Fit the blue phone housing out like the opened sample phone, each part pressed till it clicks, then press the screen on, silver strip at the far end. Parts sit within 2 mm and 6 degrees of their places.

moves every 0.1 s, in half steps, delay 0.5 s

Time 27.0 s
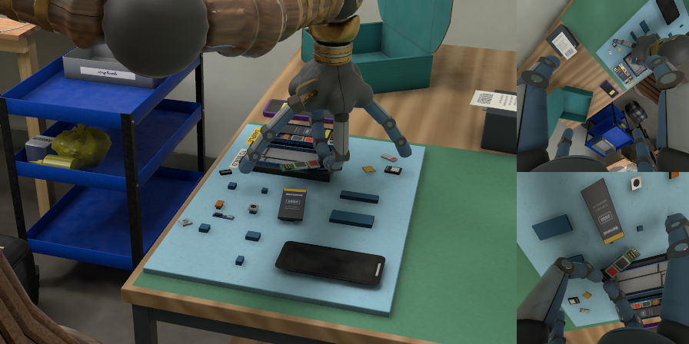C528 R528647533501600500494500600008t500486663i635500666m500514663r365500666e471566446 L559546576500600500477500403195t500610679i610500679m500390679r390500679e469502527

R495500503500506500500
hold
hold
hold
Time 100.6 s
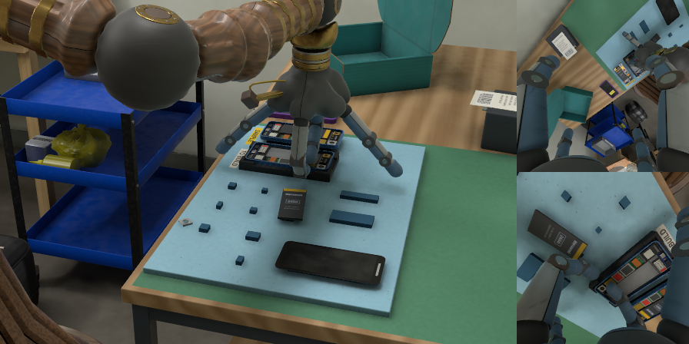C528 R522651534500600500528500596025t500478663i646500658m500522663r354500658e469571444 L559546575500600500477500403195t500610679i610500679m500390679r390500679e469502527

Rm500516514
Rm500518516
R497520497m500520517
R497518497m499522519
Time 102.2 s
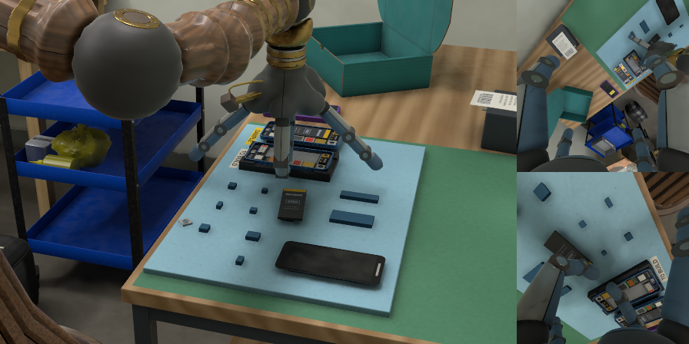C528 R508647524502600500505500600020t500481663i646500658m500520663r354500658e463568430 L559546576500600500477500403195t500610679i610500679m500390679r390500679e469502527

R428498448498466500500r497500497
R442500458498474500500t500498503r497500497
R458500469500482502500r495500496
R472498481500488502500i501500499r497500497
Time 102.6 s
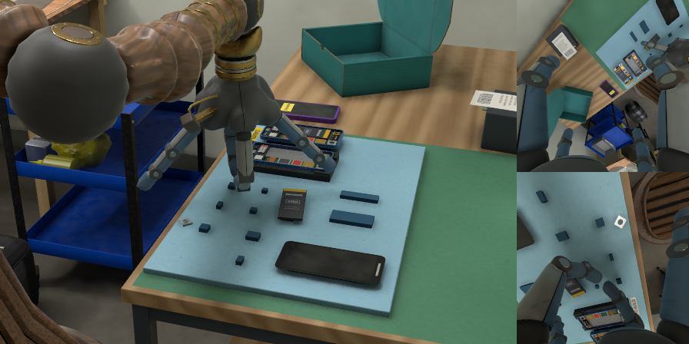C528 R489647510502600501476500597011t500484660i643500660m500514659r358500661e451566413 L559546575500600500477500403195t500610679i610500679m500390679r390500679e469502527

R484500490500492502500r497500497
R490500498r495500496
Rr497500497
R498498501r494500494
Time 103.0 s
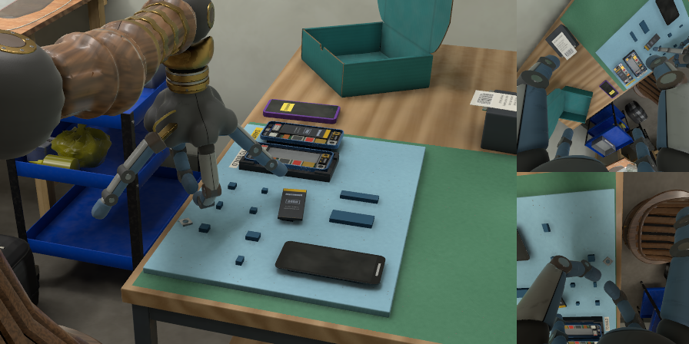C528 R477647501503600501457500590015t500482663i645500658m500517662r360500663e443564404 L558546575500600500477500403195t500610679i610500679m500390679r390500679e469502527

hold
Rr497500497
hold
Rr494500495
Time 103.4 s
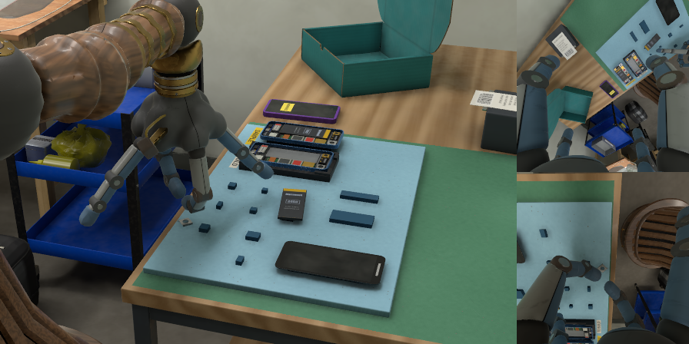C528 R474647499502600502453500588015t500482663i646500657m500517663r360500662e439564400 L559546575500600500477500403195t500610679i610500679m500390679r390500679e469502527

hold
hold
hold
R499500504
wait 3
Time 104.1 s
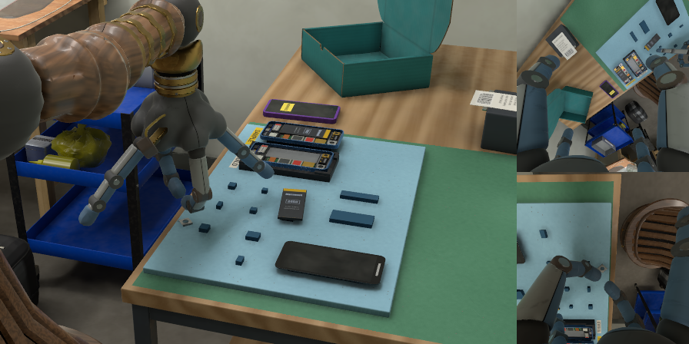C528 R474647499502600501453500588015t500482663i646500657m500517663r356500659e439564400 L559546575500600500477500403195t500610679i610500679m500390679r390500679e469502527

R500512502500500498500
R500526502501500494500
R500532502501500494500
R500530502501500496500
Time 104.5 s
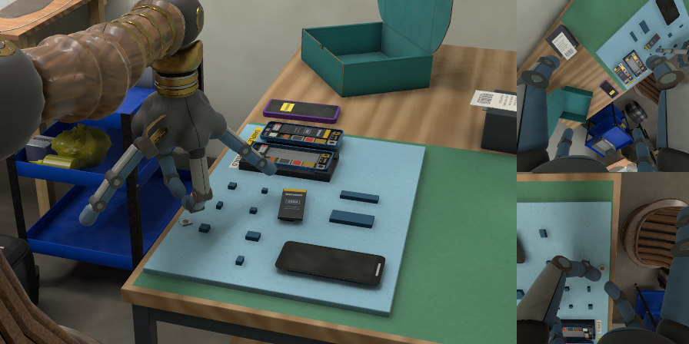C528 R474647499502600501453500588015t500482663i646500657m500517663r354500658e439564400 L559546575500600500477500403195t500610679i610500679m500390679r390500679e469502527

R500524502
R498514501t500503500m500498500
R500506502t500505500m500495500
Rt500505500
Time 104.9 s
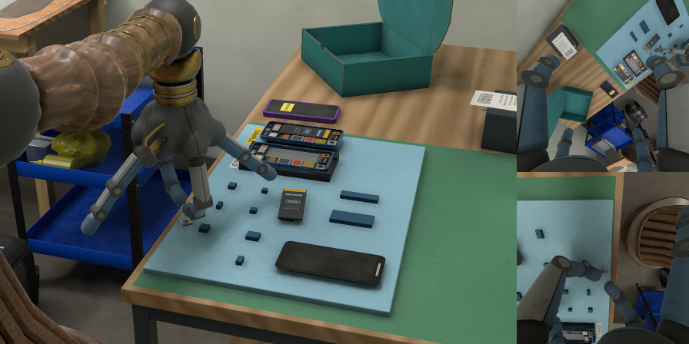C528 R474652499504600502453500588015t500482663i646500657m500517663r354500658e438567400 L559546575500600500477500403195t500610679i610500679m500390679r390500679e469502527

Rt500505500m500495500
Rt500501499i499500501m500498499
Ri497500503r502500501
R497500503i496500504r502500502
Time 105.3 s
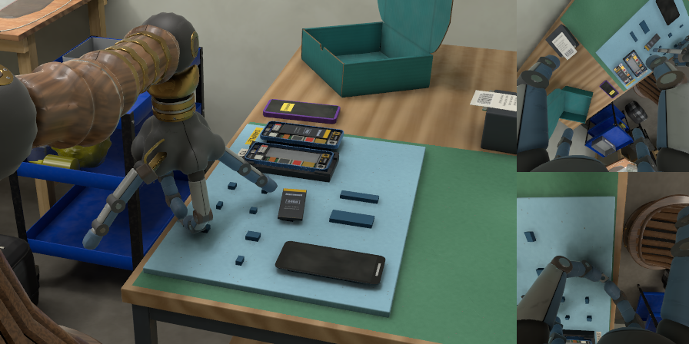C528 R474656499505600502453500588012t500485663i646500657m500516663r354500658e437569400 L559546575500600500477500403195t500610679i610500679m500390679r390500679e469502527

Ri496500504r502500502
Ri498500501r503500503
Rr502500501
hold
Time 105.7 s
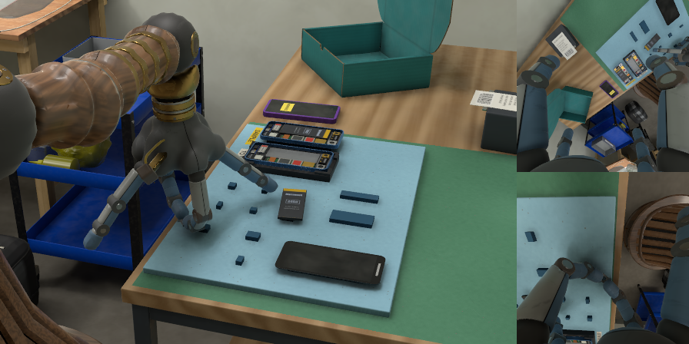C528 R474656499505600502453500588009t500486664i645500658m500515664r355500658e437569400 L559546575500600500477500403195t500610679i610500679m500390679r390500679e469502527

Ri499500501
R500492502
R501484504500502500500
R512472511500506500500e516484510
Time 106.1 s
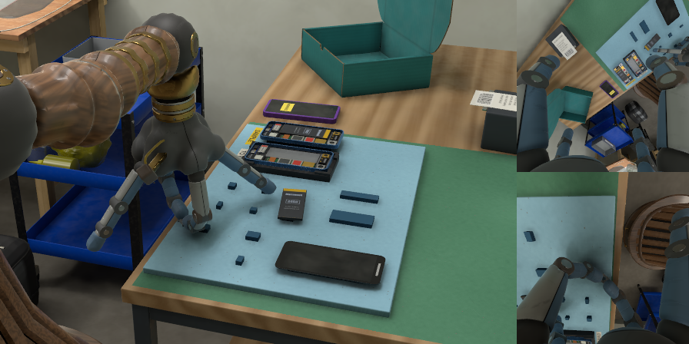C528 R474656499505600502453500588009t500486663i641500662m500515664r358500661e437569400 L559546575500600500477500403195t500610679i610500679m500390679r390500679e469502527

R527464523500512500500
R550468539500522502500
R568478553500528502500
R582486563498532501500
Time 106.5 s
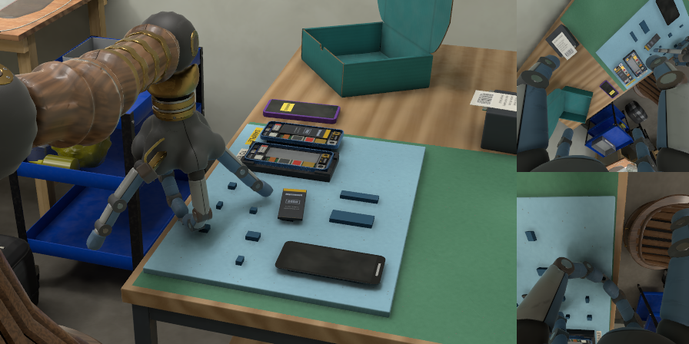C528 R475654499505600503453500588009t500486663i641500662m500515664r363500665e437569400 L559546575500600500477500403195t500610679i610500679m500390679r390500679e469502527

R589490568498538501500e569506582
R591494569500538502500e564508587
R593498569500538502500e557508588
R593502569500538500500e553508591
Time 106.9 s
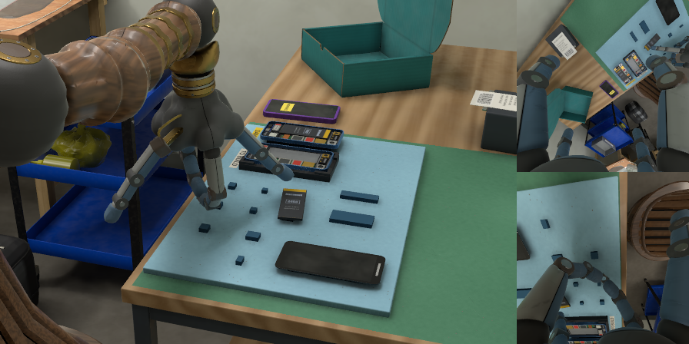C528 R485648507504600502467500595009t500486663i640500662m500515664r363500665e447567408 L559546575500600500477500403195t500610679i610500679m500390679r390500679e469502527

R589506566500538500500e546508591
R577506557500532500500e536506581
R563504548500526498500e527504568
R546502533500520498500
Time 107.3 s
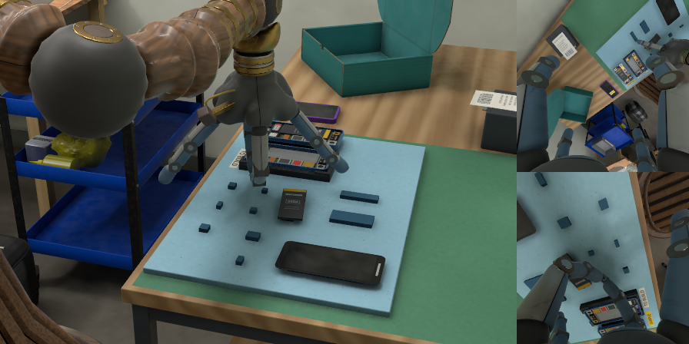C528 R506647521501600500496501600009t500486663i640500662m500515664r363500665e461569427 L559546575500600500477500403195t500610679i610500679m500390679r390500679e469502527

R530500520501512496500
R516500510501506496500
R505500503
R501500502
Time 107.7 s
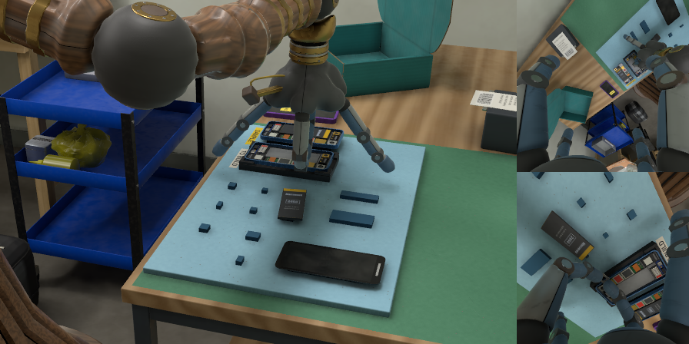C528 R523648534499600499522501598009t500486663i640500662m500515664r363500665e470569446 L559546576500600500477500403195t500610679i610500679m500390679r390500679e469502527

hold
R498498500500502500500
hold
hold
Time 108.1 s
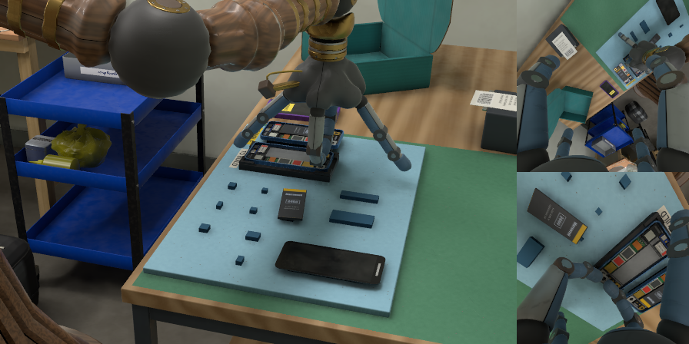C528 R528648537500600499528501596009t500486663i640500662m500515664r363500665e472570450 L559546575500600500477500403195t500610679i610500679m500390679r390500679e469502527

hold
hold
hold
hold
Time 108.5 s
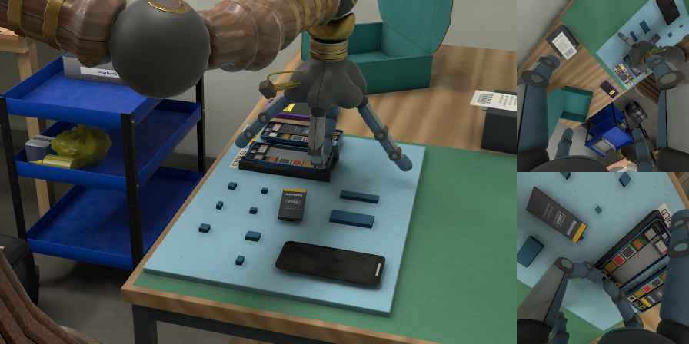C528 R529648537500600499528501596009t500486663i640500662m500515664r363500665e472570451 L559546576500600500477500403195t500610679i610500679m500390679r390500679e469502527

R496498499
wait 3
R498506500502498500500
R497512497502498499500
R497512497
R496508499r495500496
R498504501t500501500m500500499r498500499
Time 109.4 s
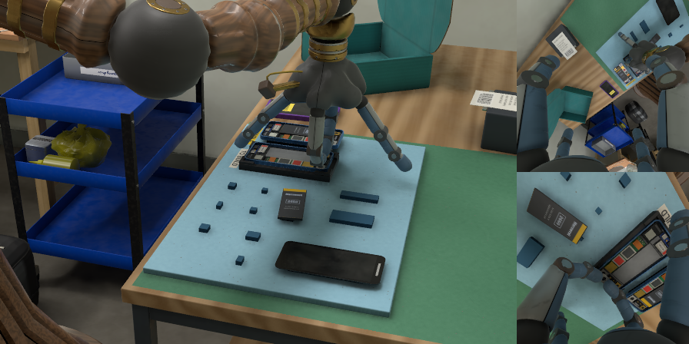C528 R528648537500600499528501596009t500486663i640500662m500515664r363500665e472570450 L559546575500600500477500403195t500610679i610500679m500390679r390500679e469502527

Rt500499500m500501500r499500500
Rt500498500m500502500r501500501
Rt500497500m500502500
Rt500497500m500503500
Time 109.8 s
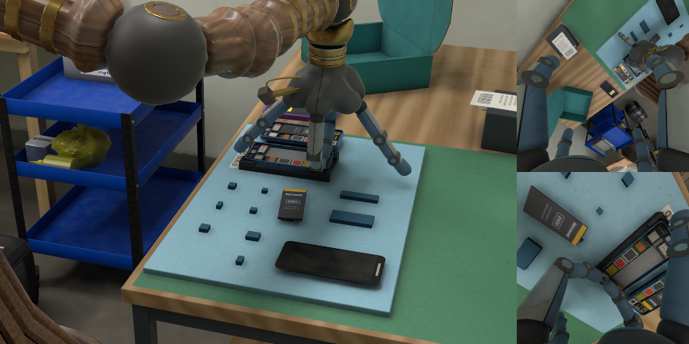C528 R528651537500600500528500596009t500486663i640500662m500515664r363500665e471572449 L559546575500600500477500403195t500610679i610500679m500390679r390500679e469502527

Rt500497500m500503500
R498498500
hold
Ri501500499r499500499
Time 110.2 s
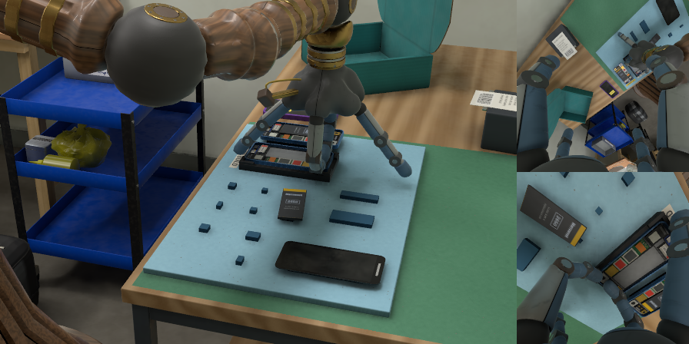C528 R528651537500600500528500596011t500485663i640500662m500516663r362500664e471572449 L559546576500600500477500403195t500610679i610500679m500390679r390500679e469502527

hold
Rr498500498
Ri502500499r497500498
Rt500497500i503500498m500502500r496500497
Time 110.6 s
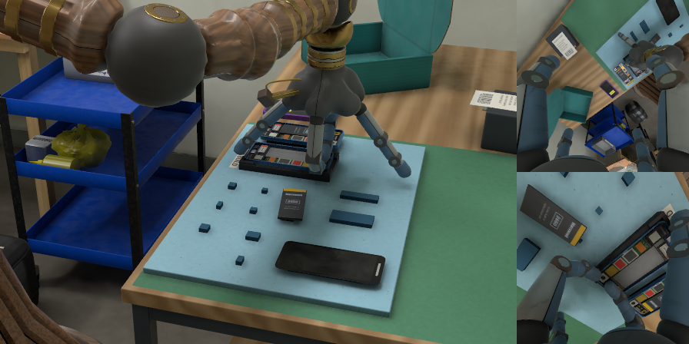C528 R528651537500600500528500596018t500481663i640500662m500519663r362500665e471572449 L559546575500600500477500403195t500610679i610500679m500390679r390500679e469502527

R498494500i503500497m500503500r495500496
R498490500i502500498m500502500r496500496
R495492488t500494500i502500498m500506500r497500497
R489496477t500492500i505500496m500509500
R487498470r495500496e491500475
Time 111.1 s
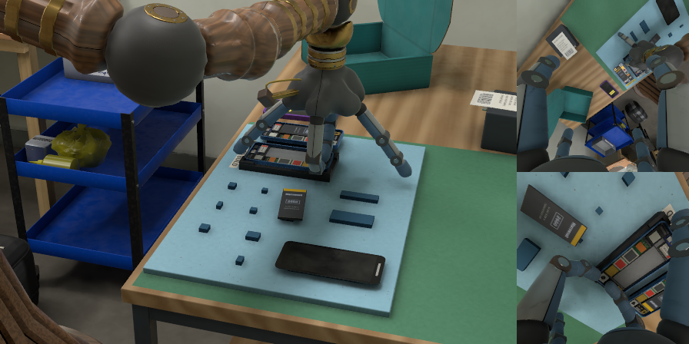C528 R528651537500600500528500596018t500481663i642500661m500519663r360500663e471572449 L559546575500600500477500403195t500610679i610500679m500390679r390500679e469502527

R488500472m500505500e493496478
R494506482i501500499
R497512497t500498500m500502500
R497520503t500495500m500505500
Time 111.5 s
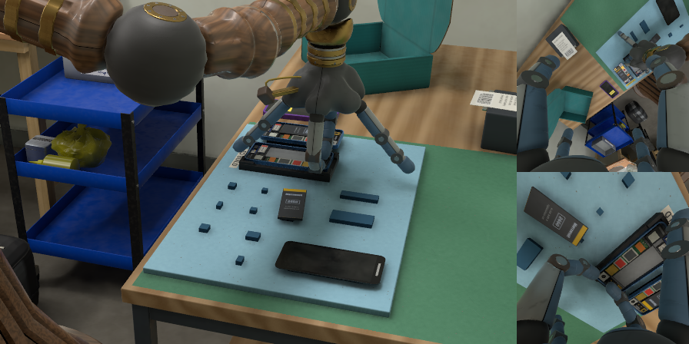C528 R528650535501600500528500596027t500476663i642500661m500523663r359500662e470571447 L559546576500600500477500403195t500610679i610500679m500390679r390500679e469502527

R499524504t500498500m500502500
R499530504498500501500t500496501m500508505
R498532501m500510508
R496528499m500514512
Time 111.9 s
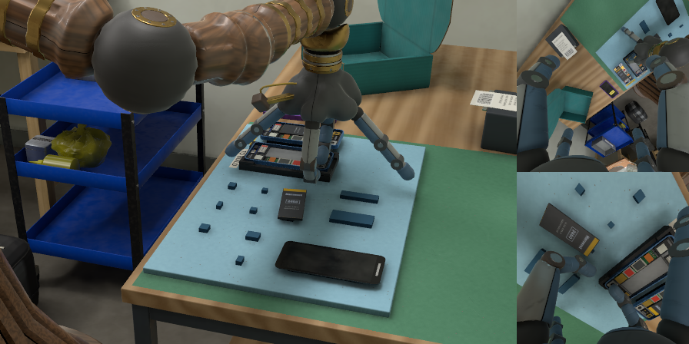C528 R526650530501600501528499596039t500471663i646500657m500529663r354500658e469571443 L559546575500600500477500403195t500610679i610500679m500390679r390500679e469502527

R497526497m500517515
Rm501520517
Rm500522518
Rm500525519
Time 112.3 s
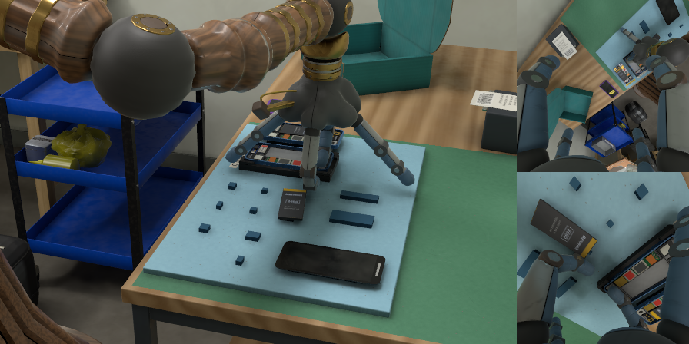C528 R526654531501600501527499596039t500467663i646500658m500526656r354500657e469573444 L558546576500600500477500403195t500610679i610500679m500390679r390500679e469502527

R495524497m500527520
R494508499m499529520
R494492499493498503500t500504499m499514513
R493484496493488503500t500506499m500502505
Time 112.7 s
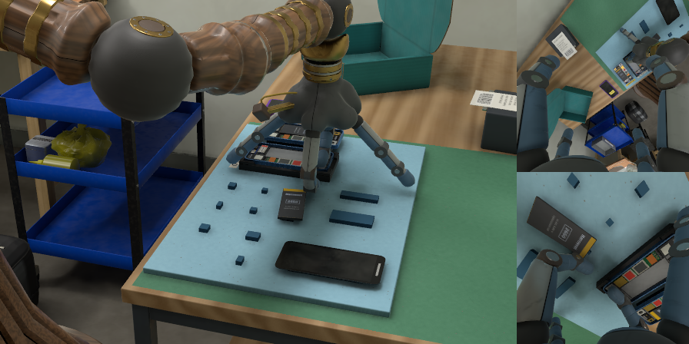C528 R527654532501600502527497596041t500465664i646500658m500526655r354500657e468574444 L558546575500600500477500403195t500610679i610500679m500390679r390500679e470503527

R491474494496472501500t500503497i499500501m500497498r501500501e507472497
R487470485496454499500t500507495i496500503m501484490r504500504
R482470473498438500500t500513491i493500506m500475482r507500506
R479480466498426500500t500501502i501500499m500501501r500500499
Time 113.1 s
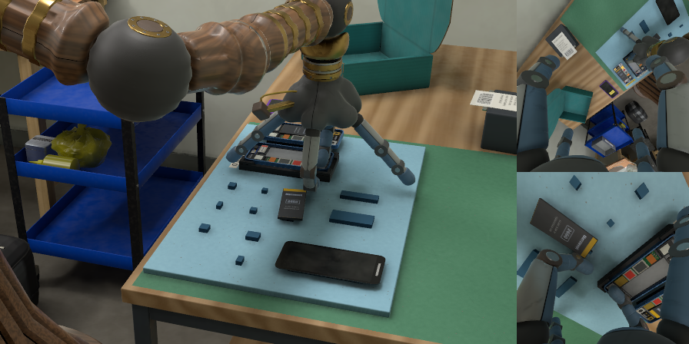C528 R526652531501600502527498596045t500465664i646500658m500530662r354500657e468573443 L558546575500600500477500403195t500610679i610500679m500390679r390500679e470503527

R479488460500418500500r497500497e488478464
R479494460500414500500m500514509r495500496e486480464
R481496460500414500500r497500497e484482463
R478500464500416500500t500499500r495500496e484486465
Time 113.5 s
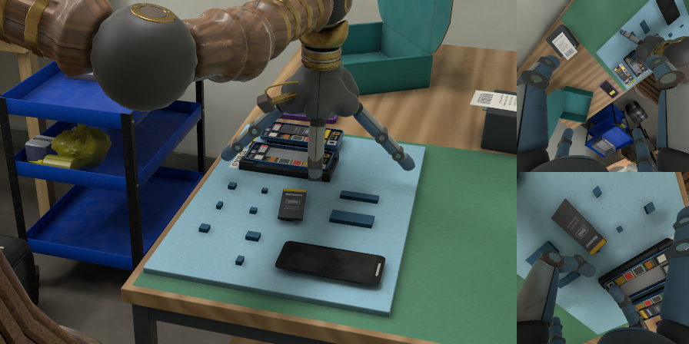C528 R524647528501600500500500600032t500472660i644500660m500524660r355500659e468567439 L559546576500600500477500403195t500610679i610500679m500390679r390500679e469502527

R480498464500418500500e483488467
R481498469500428500500e484490472
R486498474500442500500e487494478
R490498481500458500500e491496486
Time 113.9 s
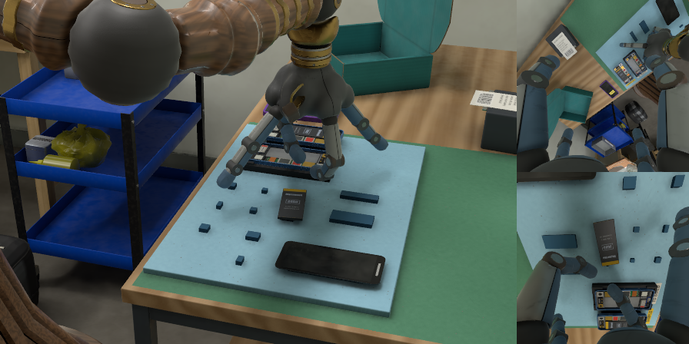C528 R520645519501600501440500580036t500472663i645500658m500528662r358500661e464563429 L559546575500600500477500403195t500610679i610500679m500390679r390500679e469502527

R493500488500472500500e496496493
R495500495500484500500
R496498499500494500500
hold
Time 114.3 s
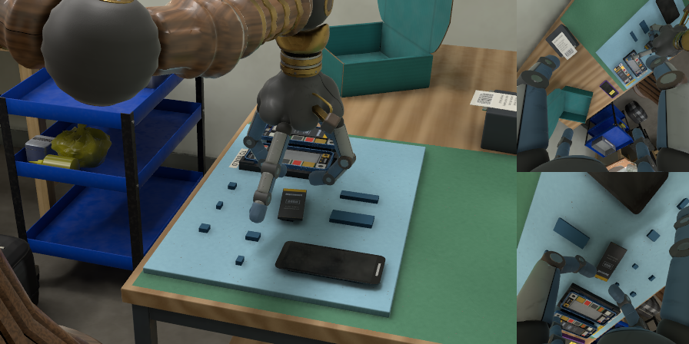C528 R516645512501600502406500533038t500471663i646500658m500529663r354500658e460560422 L559546575500600500477500403195t500610679i610500679m500390679r390500679e469502527

R498498501500500500500
hold
hold
R500514502
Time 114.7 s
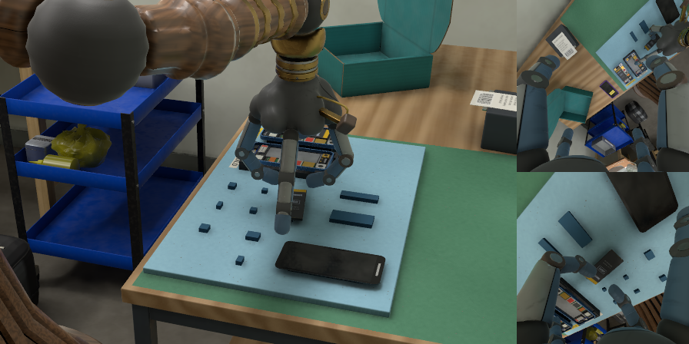C528 R515645509501600502401500514038t500471663i646500658m500529663r354500658e459559420 L559546575500600500477500403195t500610679i610500679m500390679r390500679e469502527

R500528502
R499534504
R499530504500498500500
R498522501
R498514501t500503500m500497500
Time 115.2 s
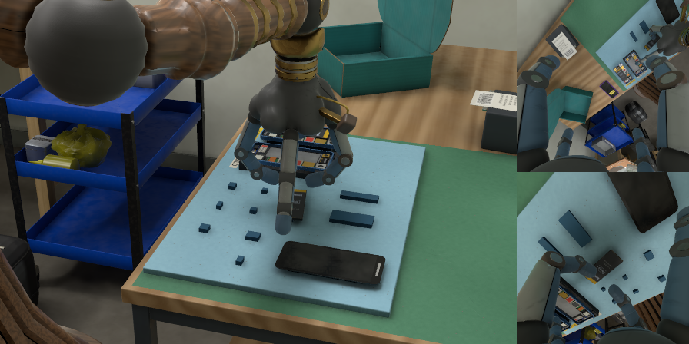C528 R515646509500600502401500514038t500471663i646500658m500529663r354500658e459560420 L559546575500600500477500403195t500610679i610500679m500390679r390500679e469502527

R500506502t500505500m500495500
Rt500505500
Rt500505500m500495500
R498500501t500501499m500498499
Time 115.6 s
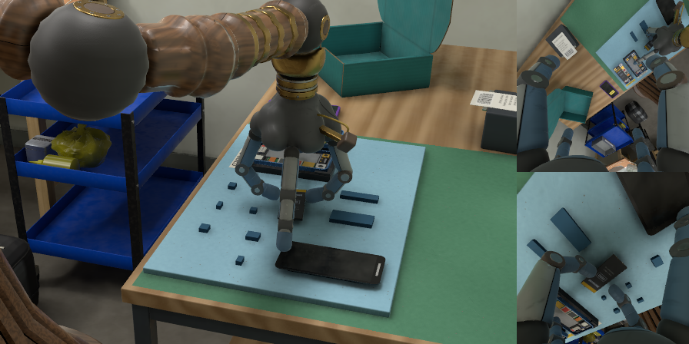C528 R515653509500600502401500513038t500471663i646500658m500529663r354500658e459564422 L559546575500600500477500403195t500610679i610500679m500390679r390500679e469502527

Rt500502498i495500504m500496497r504500504
Ri493500506r507500506
Ri492500506r507500506
Ri492500506r506500505
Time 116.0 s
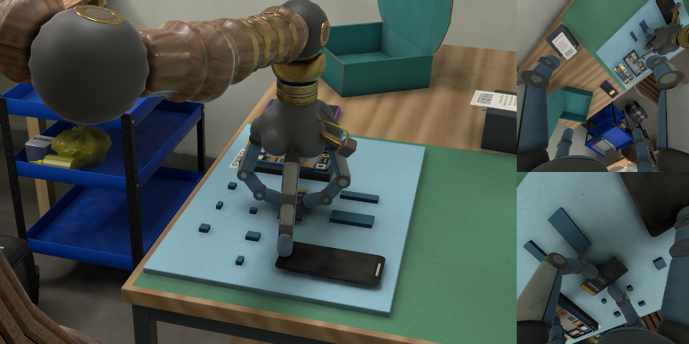C528 R515653509500600502401500513031t500475664i646500658m500526664r354500658e459564422 L559546575500600500477500403195t500610679i610500679m500390679r390500679e469502527

Ri492500506r506500504
Ri492500506
hold
R498498500i492500506r508500506
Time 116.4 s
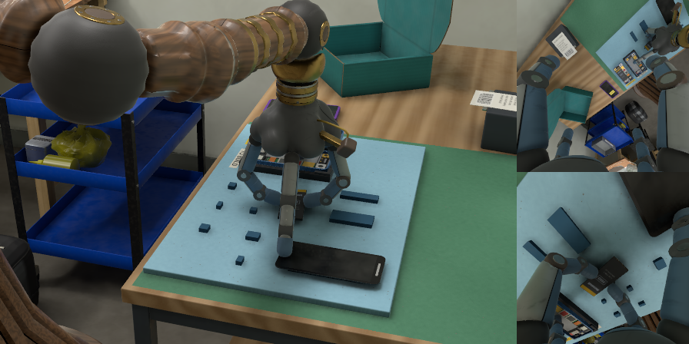C528 R515654509500600502401500513031t500475663i642500661m500526663r359500662e459564422 L559546575500600500477500403195t500610679i610500679m500390679r390500679e469502527

R498492500
R498484501500504500500
R499478512500516500500
R500476527500530500500e514492518
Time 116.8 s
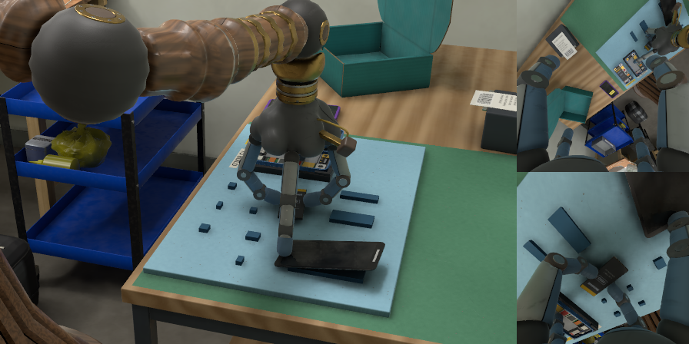C528 R515654509500600502401500513031t500475663i636500665m500526663r361500663e459564422 L559546575500600500477500403195t500610679i610500679m500390679r390500679e469502527

R500478543500550500500
R501482556500566500500r502500501
R501488564500574500500
R502492568500580500500e526514554
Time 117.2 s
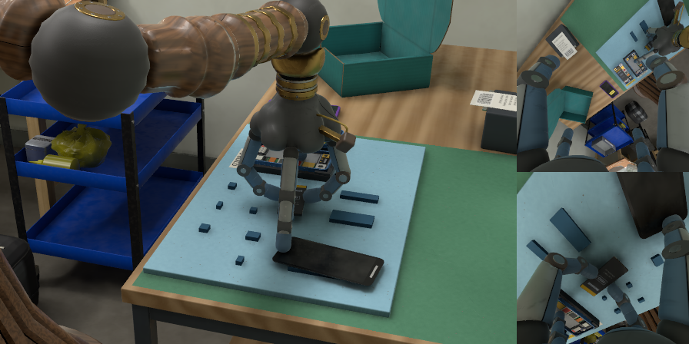C528 R515651510500600502402500519031t500475663i631500669m500526663r367500668e459563422 L559546575500600500477500403195t500610679i610500679m500390679r390500679e469502527

R500496570500582500500r501500501e525516557
R500498570500584500500e524524563
R500504570500586498500e522522563
R500508568500582498500
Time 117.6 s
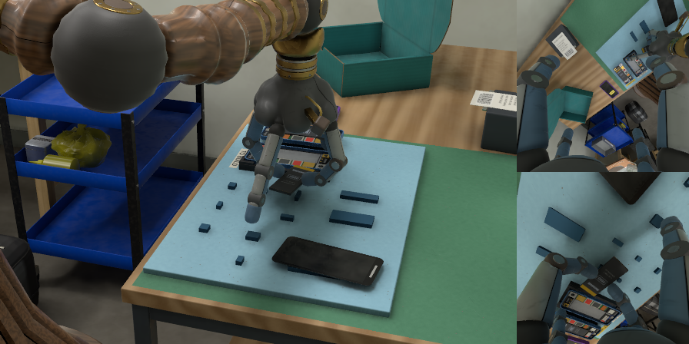C528 R516647519501600502417500556031t500475663i630500670m500526663r369500669e463564427 L559546575500600500477500403195t500610679i610500679m500390679r390500679e469503527

R500506560500570500500r499500499
R502504546500558500500
R500502533500542498500
R499502522500526498500r501500500
